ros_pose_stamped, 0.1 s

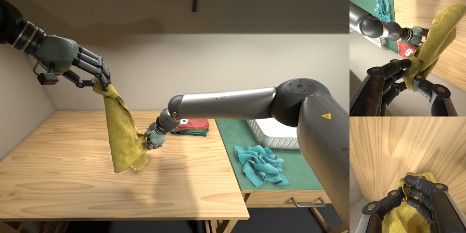R 637 139 111, 32 44 -84, -78 -38 -50, 3, tips 0 -10 144, 23 4 145, 0 10 148, -23 4 145. L 531 221 452, 43 -52 -74, 1 82 -57, 0, tips 0 4 142, 23 -3 144, 0 -12 147, -23 -3 144. Base. Head 2 36. Camera 143 5 623, 81 3 -59, 4 -100 0
right_pose: {position: {x: 0.6373, y: 0.1393, z: 0.1108}, orientation: {x: -0.830, y: 0.479, z: -0.032, w: 0.282}}
right_gripper: {position: 0.0027}
right_thumb: {thumb_x: 0.0000, thumb_y: -0.0102, thumb_z: 0.1438}
right_index: {index_x: 0.0230, index_y: 0.0040, index_z: 0.1454}
right_middle: {middle_x: 0.0000, middle_y: 0.0102, middle_z: 0.1478}
right_ring: {ring_x: -0.0230, ring_y: 0.0036, ring_z: 0.1452}
left_pose: {position: {x: 0.5311, y: 0.2211, z: 0.4516}, orientation: {x: -0.062, y: 0.930, z: -0.293, w: 0.213}}
left_gripper: {position: 0.0000}
left_thumb: {thumb_x: 0.0000, thumb_y: 0.0042, thumb_z: 0.1421}
left_index: {index_x: 0.0230, index_y: -0.0031, index_z: 0.1444}
left_middle: {middle_x: 0.0000, middle_y: -0.0120, middle_z: 0.1473}
left_ring: {ring_x: -0.0230, ring_y: -0.0026, ring_z: 0.1442}
base: {forward: 0.0000, left: 0.0000, turn_left: 0.000}
head: {pan: 0.036, tilt: 0.629}

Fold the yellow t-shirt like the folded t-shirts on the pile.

right_pose: {position: {x: 0.6373, y: 0.1392, z: 0.1113}, orientation: {x: -0.830, y: 0.479, z: -0.032, w: 0.283}}
right_gripper: {position: 0.0118}
right_thumb: {thumb_x: 0.0000, thumb_y: -0.0162, thumb_z: 0.1448}
right_index: {index_x: 0.0230, index_y: 0.0126, index_z: 0.1469}
right_middle: {middle_x: 0.0000, middle_y: 0.0135, middle_z: 0.1458}
right_ring: {ring_x: -0.0230, ring_y: 0.0127, ring_z: 0.1463}
left_pose: {position: {x: 0.5312, y: 0.2212, z: 0.4514}, orientation: {x: -0.060, y: 0.930, z: -0.293, w: 0.213}}
left_thumb: {thumb_x: 0.0000, thumb_y: -0.0012, thumb_z: 0.1397}
left_index: {index_x: 0.0230, index_y: -0.0024, index_z: 0.1435}
left_middle: {middle_x: 0.0000, middle_y: -0.0027, middle_z: 0.1440}
left_ring: {ring_x: -0.0230, ring_y: -0.0025, ring_z: 0.1442}
base: {forward: 0.0003, left: 0.0002, turn_left: 0.000}
head: {pan: 0.037, tilt: 0.631}
